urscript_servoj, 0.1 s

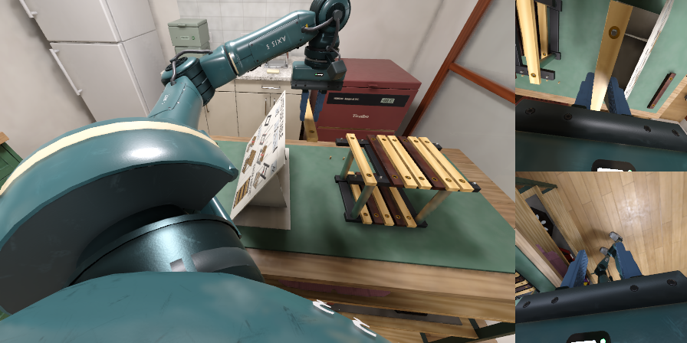R joints 140 74 -126 107 -74 99 -103, 388 -391 321, 0 1 -100, -73 -68 0, 46. L joints 88 67 -66 93 -89 112 -102, 446 403 315, -1 0 -100, -79 61 0, 23. Torso joints 473. Base. Head 57 43. Camera 74 70 566, 40 62 -68, 84 -54 0
servoj([2.4469, 1.2962, -2.1927, 1.8656, -1.2893, 1.7293, -1.8027]) # right
rq_move(149) # right
servoj([1.5382, 1.1687, -1.1593, 1.6226, -1.5563, 1.9582, -1.7722]) # left
rq_move(202) # left
set_torso([0.473])
set_base([0.000, 0.000, 0.0000])
set_head([0.9991, 0.7495])

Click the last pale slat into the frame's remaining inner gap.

servoj([2.4501, 1.2938, -2.1887, 1.8616, -1.2849, 1.7356, -1.8037]) # right
servoj([1.5867, 1.0125, -1.2807, 1.5369, -1.5657, 1.8745, -1.7008]) # left
rq_move(255) # left
set_torso([0.470])
set_head([0.9974, 0.7494])
